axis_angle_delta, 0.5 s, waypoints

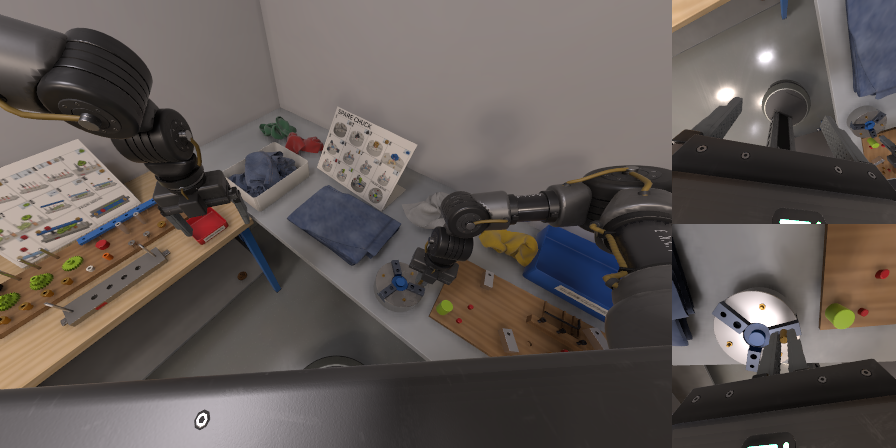R 380 -279 114, 0 0 -100, -53 -85 0, 11. L 431 239 369, 0 0 -100, 22 -97 0, 110. Base. Camera 125 -3 760, 60 -3 -80, -6 -100 0

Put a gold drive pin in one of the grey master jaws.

right position: -0.4 1.8 -1.5; rotation: -0.06 -0.02 1.00 2.3; gripper: 0.0
left position: 0.0 -0.1 0.0
base: 0.0 0.0 0.0
